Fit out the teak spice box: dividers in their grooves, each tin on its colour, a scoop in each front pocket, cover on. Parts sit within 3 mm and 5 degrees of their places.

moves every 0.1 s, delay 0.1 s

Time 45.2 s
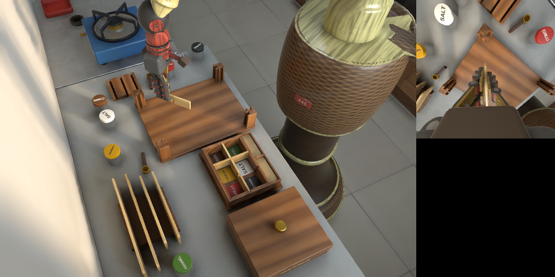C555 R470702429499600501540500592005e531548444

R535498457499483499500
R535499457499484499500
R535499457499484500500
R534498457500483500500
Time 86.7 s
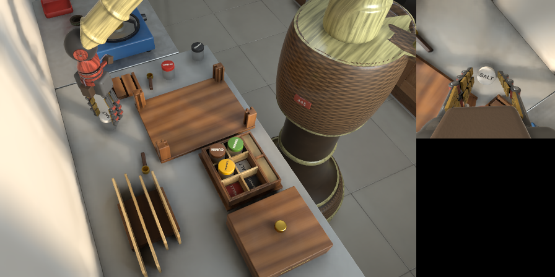C555 R421718424500600500407500536060e505586440

hold
hold
hold
hold
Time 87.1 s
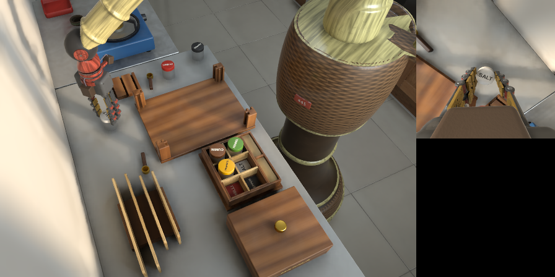C555 R421718424500600500407500536046e505586440

R501490500
R502480500
R506466498
R513457496
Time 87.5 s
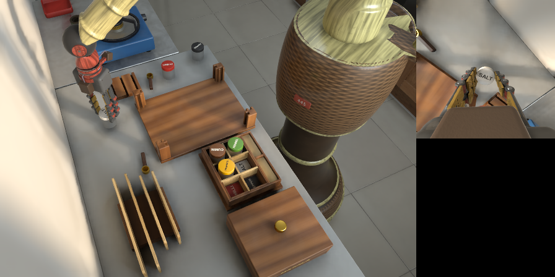C555 R421713423499600500407500536046e506583441

R523455492
R534461488
R542473484
R546481481
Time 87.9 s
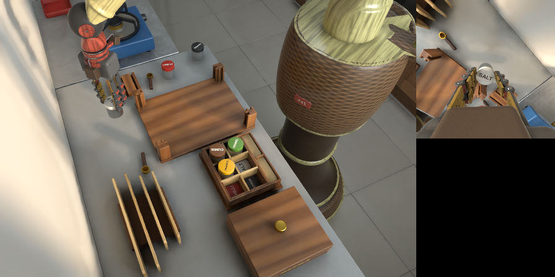C555 R432696419499600500407499536046e514566439

R549490481
R550494481
R551498481
R550498481
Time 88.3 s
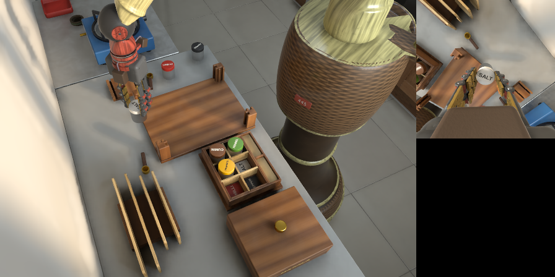C555 R453693411499600500407499536046e526552435

R550498481
R550498481
R550498481
R550498481
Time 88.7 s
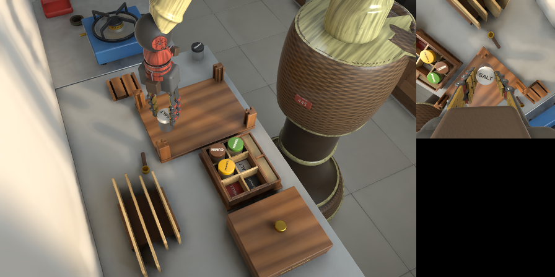C555 R474693403499600500407499536046e537544431

R549498482
R550499482
R550499481
R549498481
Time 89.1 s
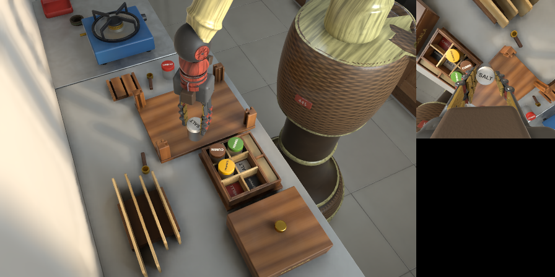C555 R496693394499600501407499536046e548539426

R549499481
R549502481
R548505482
R544509484
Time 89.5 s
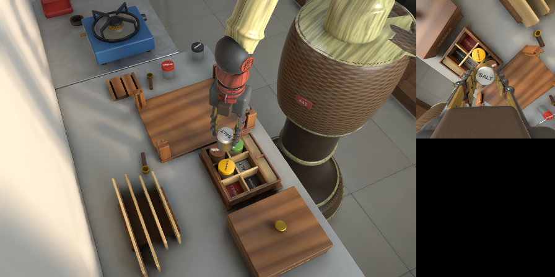C555 R517694386499600501407498536046e559535421

R533515488
R520520492499500498500e495512482
R509518497e491513486
R501512500e492510491
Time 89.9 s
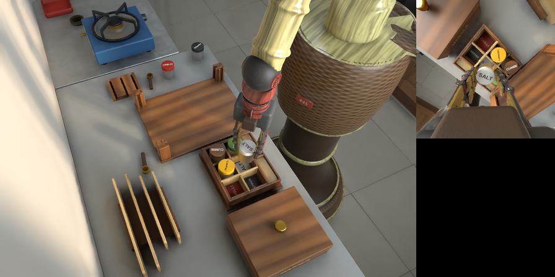C555 R530701381500600501407500536046e563537415

R500506502e495506495
Re498503497
hold
hold
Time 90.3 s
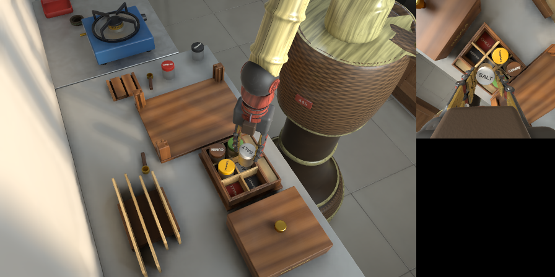C555 R530704381500600500407500536046e561539413

hold
hold
R499499501
R498499502
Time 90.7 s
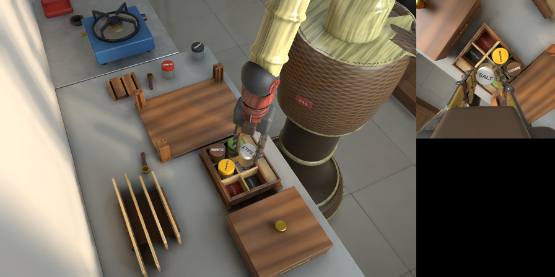C555 R530704380500600500407500536046e561540413

hold
hold
hold
R499504501
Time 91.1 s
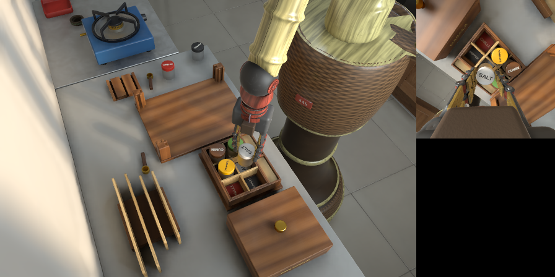C555 R530704381500600500407500536046e561540413

R499510501
R499514501
R500515501
R501515502
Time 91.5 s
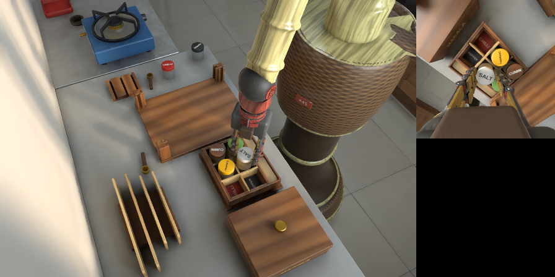C555 R529709380501600500407500536046e559543411

R500512501
R500507501
R500504501
R501502501
